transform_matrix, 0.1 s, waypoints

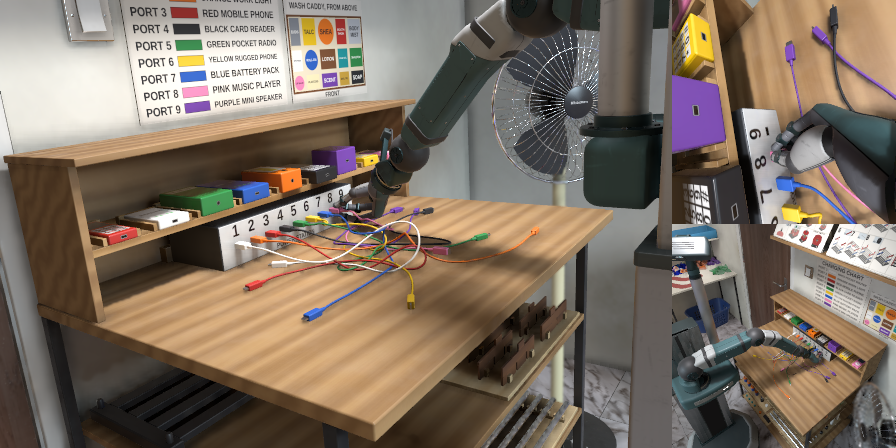R 194 794 827, -26 95 -20, 57 -2 -82, 0, tips 16 41 123, 23 52 125, 5 57 125. Base. Camera -791 2 1117, 75 61 -25, 62 -78 -8
matrix: 0.783 0.566 -0.256 0.194 0.325 -0.023 0.945 0.794 0.530 -0.824 -0.202 0.827; gripper: 0.000; thumb: 0.016 0.041 0.123; index: 0.023 0.052 0.125; middle: 0.005 0.057 0.125
base: 0.000 0.000 0.000

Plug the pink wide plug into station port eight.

matrix: 0.783 0.569 -0.252 0.193 0.320 -0.020 0.947 0.796 0.534 -0.822 -0.197 0.827; thumb: 0.017 0.061 0.115; index: 0.021 0.044 0.121; middle: 0.005 0.046 0.120
